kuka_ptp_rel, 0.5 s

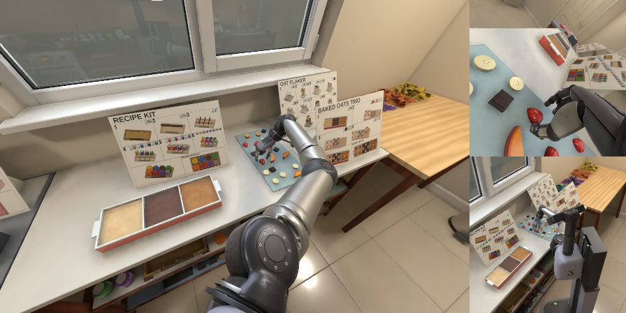R joints 111 119 76 59 -64 -94 -99, 160 -610 32, 0 1 -100, 76 65 1, 25, tips 13 14 105, 13 66 105, 5 37 62, -8 34 55. Torso joints 657. Base. Head -67 45. Camera 80 -78 572, 27 -65 -71, -92 -38 0

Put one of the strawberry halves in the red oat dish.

PTP_REL {A1 1.13, A2 -0.27, A3 -2.98, A4 -1.08, A5 0.60, A6 1.41, A7 -1.45}
GRIP(25.9)
